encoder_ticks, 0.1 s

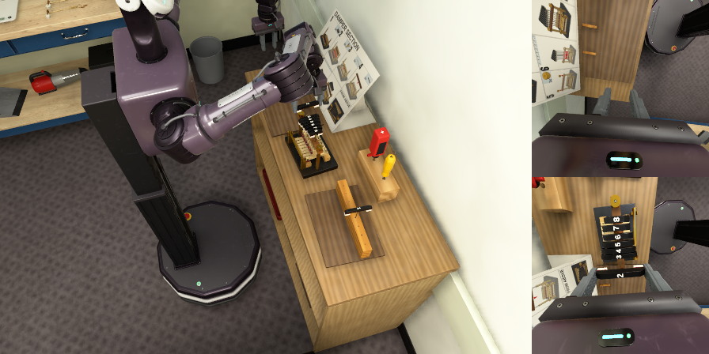R joints 115 3 -118 85 -66 27 78, 495 16 238, 0 -1 -100, -100 -6 0, 82. L joints 130 61 -130 109 -81 16 -134, 447 334 260, 0 0 -100, -100 -6 0, 33. Torso joints 841. Base. Camera 149 -869 1229, 11 54 -83, 96 -26 -4
3358,2086,704,3017,1298,2354,2932,82,3529,2747,565,3285,1132,2225,519,33,841,0,0,2048

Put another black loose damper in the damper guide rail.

3351,2086,701,3018,1301,2347,2933,76,3529,2747,565,3285,1132,2225,519,33,841,0,0,2048
